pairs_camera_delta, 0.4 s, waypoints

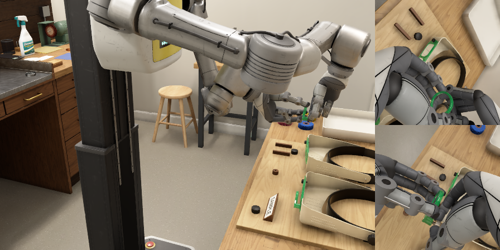R 346 -12 1047, -40 91 -5, 21 15 97, 0, tips 18 39 122, 19 63 124, 7 47 71, -11 44 63. L 332 -44 1071, 95 17 -25, -10 -60 -80, 30, tips 14 -24 134, 26 -70 135, 7 -70 135, -11 -47 60. Base. Camera 1466, 0 -91 -40

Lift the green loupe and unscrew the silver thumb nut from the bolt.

R: position x=-2 y=+0 z=+0 rotation rx=+21.2 ry=+4.7 rz=-5.1 grip=-1 thumb thumb_x=+0 thumb_y=+5 thumb_z=-2 index index_x=+1 index_y=-5 index_z=-2 middle middle_x=+0 middle_y=+1 middle_z=-1 ring ring_x=+0 ring_y=+0 ring_z=-1 | L: position x=-5 y=+23 z=+12 rotation rx=-51.4 ry=-12.1 rz=+12.2 grip=-15 thumb thumb_x=+1 thumb_y=-36 thumb_z=-13 index index_x=-3 index_y=+21 index_z=-8 middle middle_x=+0 middle_y=+14 middle_z=-6 ring ring_x=+0 ring_y=+0 ring_z=+0 | base forward=+0 left=+0 turn_left=+0.0
